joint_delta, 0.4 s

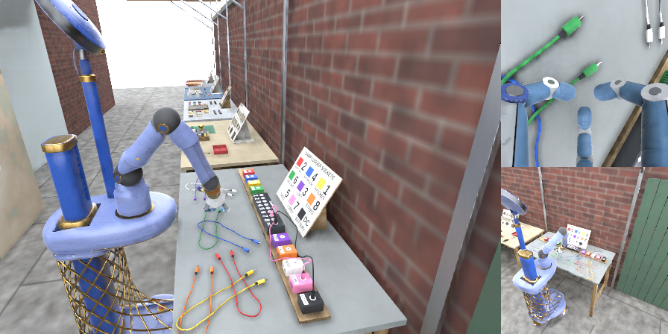R joints 42 40 34 132 47 20 -75, 423 74 886, 15 56 -82, 94 18 29, 25, tips 0 -20 132, 18 10 132, -18 11 132. Torso joints 577. Base. Camera 344 -1199 1618, 17 91 -38, 98 -19 -2

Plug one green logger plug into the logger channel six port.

R509552542506541424485499t500500500i500500500m500500500 B500500500
